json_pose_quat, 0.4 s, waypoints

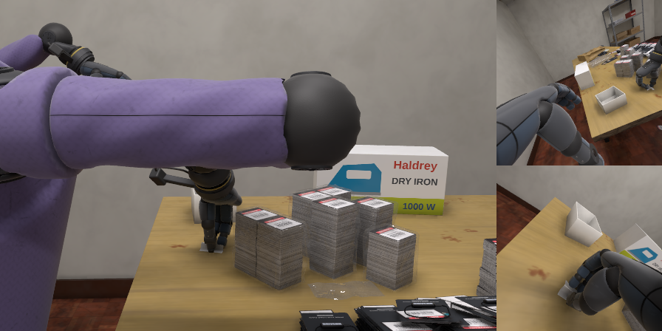R 511 -185 15, -2 0 -100, 92 40 -2, 8, tips 17 23 106, 26 46 106, 7 46 106. L 568 183 213, -5 -34 -94, -79 59 -16, 83, tips 17 11 104, 26 -92 107, 7 -92 107. Camera -75 -767 326, 74 64 -21, 66 -75 1
{"right": {"position": [0.511, -0.185, 0.015], "rotation": [0.009, -0.549, -0.836, 0.004], "gripper": 0.008, "thumb": [0.017, 0.023, 0.106], "index": [0.026, 0.046, 0.106], "middle": [0.007, 0.046, 0.106]}, "left": {"position": [0.568, 0.183, 0.213], "rotation": [0.100, 0.433, -0.885, 0.141], "gripper": 0.083, "thumb": [0.017, 0.011, 0.104], "index": [0.026, -0.092, 0.107], "middle": [0.007, -0.092, 0.107]}}

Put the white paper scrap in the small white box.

{"right": {"position": [0.510, -0.186, 0.023], "rotation": [0.009, -0.550, -0.835, 0.003], "gripper": 0.000, "thumb": [0.017, 0.033, 0.106], "index": [0.026, 0.041, 0.106], "middle": [0.007, 0.041, 0.106]}, "left": {"rotation": [0.099, 0.433, -0.885, 0.141], "middle": [0.007, -0.092, 0.106]}}
